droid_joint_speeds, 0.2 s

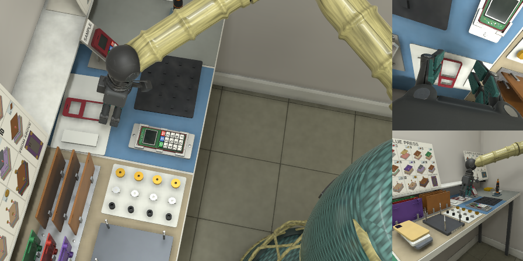R joints 99 12 71 91 94 63 -139, 758 177 865, 12 16 -98, -60 80 6, 66. Torso joints 607. Base. Camera 158 549 2245, 26 -32 -91, -70 -71 5

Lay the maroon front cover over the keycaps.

[-0.12, -0.35, 0.00, -0.67, 0.09, 0.17, -0.36, 0.41, 0.006, 0.000, 0.000, 0.00]
